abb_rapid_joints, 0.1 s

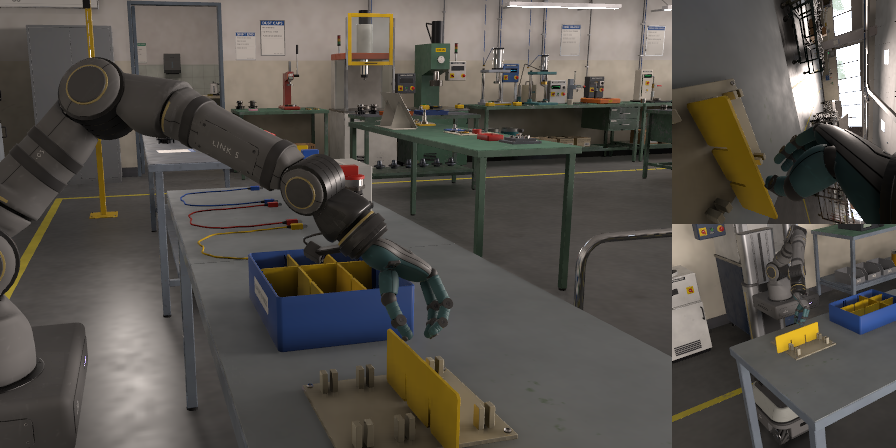R joints -20 37 -51 92 41 20 -58, 584 -218 115, 1 -51 -86, 100 2 0, 17, tips 13 25 104, 18 54 105, 3 54 105. Torso joints 517. Base. Camera 273 -959 416, 27 94 -21, 96 -27 -1
MoveAbsJ [-19.8,37.1,-50.6,91.9,40.9,19.6,-57.9], vmax, fine, tool0;
g_MoveTo 16.8;
Set_thumb [13.2,24.6,104.5];
Set_index [17.8,53.9,105.1];
Set_middle [3.4,54.1,105.2];
Set_torso [516.7];
Set_base [0.0,0.0,0.0];

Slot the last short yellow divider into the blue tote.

MoveAbsJ [-18.2,37.7,-49.0,92.1,41.7,18.2,-58.8], vmax, fine, tool0;
g_MoveTo 17.6;
Set_thumb [13.3,24.4,104.5];
Set_index [17.8,54.0,105.1];
Set_base [0.1,0.2,0.0];
